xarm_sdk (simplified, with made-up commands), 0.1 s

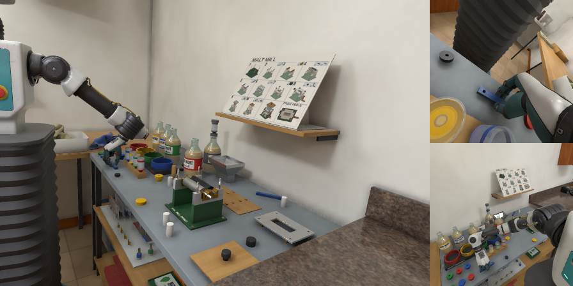R 281 -383 16, 0 0 -100, -26 97 0, 11, tips 15 33 125, 24 59 126, 7 59 125, -10 40 62, -21 39 56. Base. Camera -1161 -371 471, 91 -36 -22, -35 -93 8
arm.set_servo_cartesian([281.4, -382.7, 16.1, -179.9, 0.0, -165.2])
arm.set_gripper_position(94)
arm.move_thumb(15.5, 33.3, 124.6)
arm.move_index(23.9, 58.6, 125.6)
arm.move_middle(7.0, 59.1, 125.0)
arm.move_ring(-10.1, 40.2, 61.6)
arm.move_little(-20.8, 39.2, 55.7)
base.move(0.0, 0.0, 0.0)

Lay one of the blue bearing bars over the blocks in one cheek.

arm.set_servo_cartesian([283.8, -382.6, 40.7, -180.6, -0.8, -165.2])
arm.set_gripper_position(0)
arm.move_thumb(17.6, 56.0, 116.9)
arm.move_index(21.8, 47.6, 121.6)
arm.move_middle(5.8, 49.0, 121.2)
arm.move_ring(-10.2, 41.2, 58.6)
arm.move_little(-20.8, 39.2, 53.7)
